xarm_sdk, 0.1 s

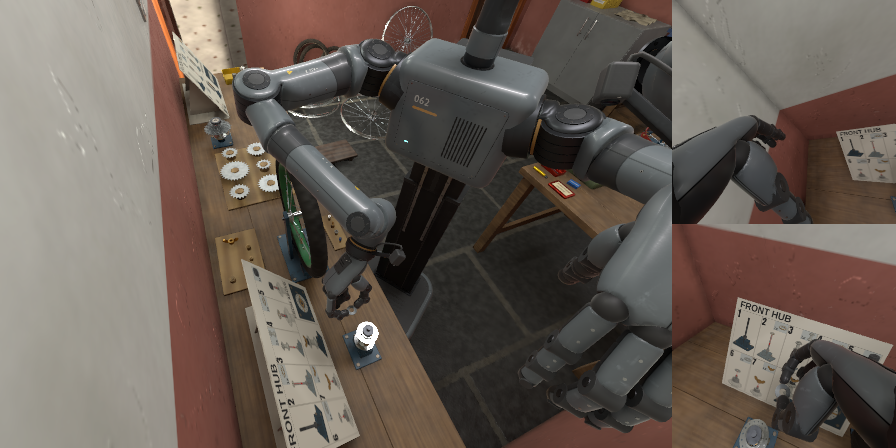R 510 18 258, 12 42 -90, 83 -54 -14, 7, tips 17 29 108, 25 60 109, 6 45 65, -13 42 58. L 561 233 641, 0 0 -100, -100 0 0, 96, tips 17 13 122, 29 -106 123, 6 -107 125, -18 -107 121. Base. Camera 757 111 892, -53 -32 -79, -56 83 5
right.set_servo_cartesian([510.2, 18.3, 257.8, -170.9, -24.3, 52.8])
right.set_gripper_position(63)
right.move_thumb(17.1, 28.8, 108.0)
right.move_index(25.1, 60.0, 109.0)
right.move_middle(5.6, 44.6, 65.2)
right.move_ring(-13.5, 42.5, 58.1)
left.set_servo_cartesian([560.7, 232.9, 640.7, 179.9, 0.0, -90.0])
left.set_gripper_position(850)
left.move_thumb(16.9, 12.7, 121.9)
left.move_index(29.1, -106.0, 123.5)
left.move_middle(5.6, -106.9, 124.6)
left.move_ring(-18.0, -107.0, 121.0)
base.move(0.0, 0.0, 0.0)

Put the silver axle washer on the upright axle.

right.set_servo_cartesian([497.6, 48.2, 222.5, -171.5, -23.9, 53.1])
right.set_gripper_position(0)
right.move_thumb(18.0, 32.9, 106.7)
right.move_index(25.1, 56.0, 107.0)
right.move_middle(5.6, 44.1, 65.4)
right.move_ring(-13.5, 42.5, 58.9)
left.set_servo_cartesian([560.4, 232.4, 640.8, 180.0, 0.0, -90.1])
base.move(-0.1, 0.0, 0.0)
